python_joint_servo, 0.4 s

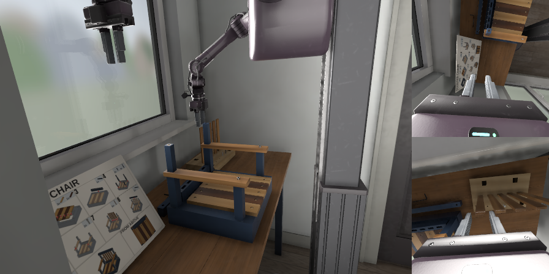R joints 88 62 -125 83 -54 3 -55, 453 -423 258, -1 0 -100, -20 -98 0, 40. L joints 137 39 -125 110 -75 32 -120, 456 189 578, 0 0 -100, -100 8 0, 22. Torso joints 947. Base. Camera 57 740 546, 29 -91 -29, -96 -28 -7
right.servo_j([1.542, 1.075, -2.187, 1.455, -0.935, 0.057, -0.966])
right.gripper.move(0.040)
left.servo_j([2.398, 0.673, -2.183, 1.921, -1.312, 0.562, -2.093])
left.gripper.move(0.022)
torso.move(0.947)
base.move(0.000, 0.000, 0.000)

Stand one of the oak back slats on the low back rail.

right.servo_j([1.432, 1.041, -2.136, 1.388, -0.887, 0.047, -0.985])
left.servo_j([2.399, 0.674, -2.182, 1.923, -1.312, 0.562, -2.092])
